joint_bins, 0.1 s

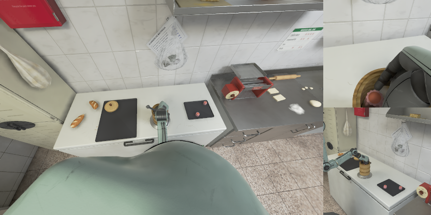R joints -30 -2 114 -4 -67 46, 522 284 164, 6 47 -88, 99 -12 0, 23, tips 20 26 149, 20 85 150, 8 51 86, -13 48 78. Torso joints 809. Base. Head 26 56. Camera 94 31 927, 50 25 -83, 44 -90 0

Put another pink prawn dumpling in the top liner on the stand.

128 128 129 128 127 128 50 128 128 128 128 128 128 128 128 128 128 128 129 128 128 128 128 128 128
